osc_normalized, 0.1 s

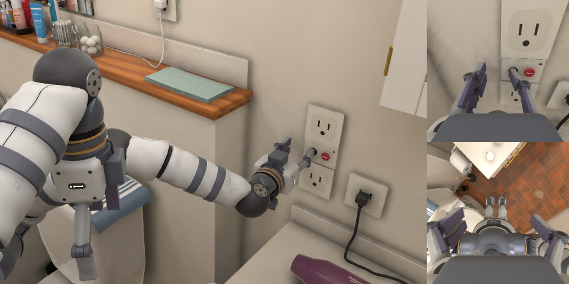R 280 -26 1180, 0 0 -100, 0 -100 0, 120. L 660 341 1079, 60 80 -5, 80 -60 0, 47. Camera 401 -450 1573, 7 86 -50, 100 -8 0

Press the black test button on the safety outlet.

[0.000, 0.000, 0.000, 0.000, 0.000, 0.000, -1.00, 0.000, 0.000, 0.000, 0.000, 0.000, 0.000, 0.20]
